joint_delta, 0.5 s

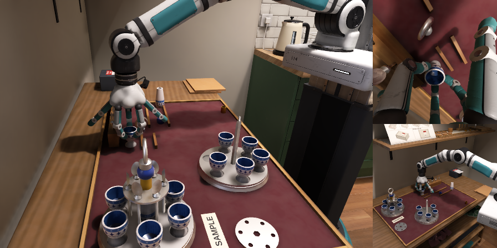R joints 6 68 52 0 60 -83, 769 -79 60, 0 0 -100, 24 97 0, 39, tips 0 -28 147, 111 -36 131, 16 22 147, -16 22 147, -113 -37 129. Torso joints 741. Base. Camera 937 601 431, -42 -79 -45, -89 45 4

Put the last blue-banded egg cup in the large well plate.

R493475516500508507484t500507497i495502504m498497499r503496498l507502506 B500500500
